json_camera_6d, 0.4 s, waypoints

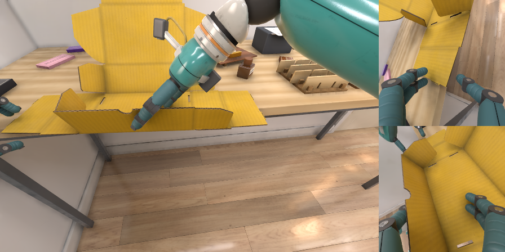R -69 -33 302, -65 55 52, 26 -49 83, 91, tips 0 -55 145, 12 53 147, -12 54 145. L -357 3 307, 34 -1 94, 27 96 -9, 55, tips 0 37 146, 12 -35 146, -12 -35 146. Base. Head -8 44. Camera 1022, 0 -72 -69
{"right": {"position": [-0.069, -0.033, 0.302], "rotation": [-0.711, -0.681, -0.178, 0.259, -0.488, 0.834], "gripper": 0.091, "thumb": [0.000, -0.055, 0.145], "index": [0.012, 0.053, 0.147], "middle": [-0.012, 0.054, 0.145]}, "left": {"position": [-0.357, 0.003, 0.307], "rotation": [0.900, -0.283, -0.331, 0.268, 0.959, -0.091], "gripper": 0.055, "thumb": [0.000, 0.037, 0.146], "index": [0.012, -0.035, 0.146], "middle": [-0.012, -0.035, 0.146]}, "base": [0.000, 0.000, 0.000], "head": [-0.133, 0.767]}

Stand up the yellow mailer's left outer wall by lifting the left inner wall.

{"right": {"position": [-0.069, -0.018, 0.310], "rotation": [-0.712, -0.689, -0.134, 0.257, -0.434, 0.863], "gripper": 0.091, "thumb": [0.000, -0.053, 0.146], "index": [0.012, 0.053, 0.147], "middle": [-0.012, 0.054, 0.147]}, "left": {"position": [-0.358, -0.009, 0.320], "rotation": [0.900, -0.284, -0.330, 0.268, 0.959, -0.093], "gripper": 0.055, "thumb": [0.000, 0.037, 0.146], "index": [0.012, -0.035, 0.146], "middle": [-0.012, -0.035, 0.146]}, "base": [0.000, 0.000, 0.000], "head": [-0.133, 0.766]}
